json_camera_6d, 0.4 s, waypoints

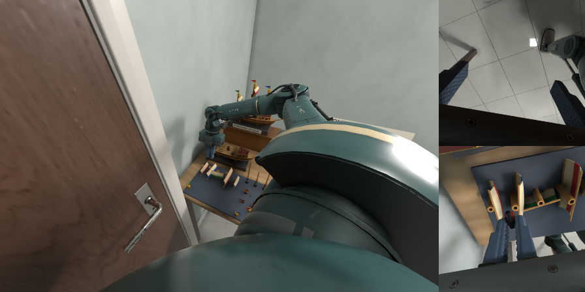R -45 46 709, -10 88 46, 92 26 -30, 11. L -315 660 82, 0 76 65, 66 -48 57, 110. Base. Head -49 41. Camera 626, 0 -75 -66
{"right": {"position": [-0.045, 0.046, 0.709], "rotation": [0.384, -0.391, 0.837, 0.917, 0.264, -0.298], "gripper": 0.011}, "left": {"position": [-0.315, 0.660, 0.082], "rotation": [-0.749, -0.430, 0.504, 0.663, -0.484, 0.571], "gripper": 0.110}, "base": [0.000, 0.000, 0.000], "head": [-0.854, 0.722]}

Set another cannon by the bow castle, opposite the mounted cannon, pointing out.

{"right": {"position": [0.070, -0.027, 0.749], "rotation": [0.392, -0.389, 0.834, 0.914, 0.270, -0.303], "gripper": 0.009}, "left": {"position": [-0.315, 0.660, 0.082], "rotation": [-0.749, -0.430, 0.504, 0.663, -0.484, 0.571], "gripper": 0.110}, "base": [0.000, 0.000, 0.000], "head": [-0.854, 0.722]}
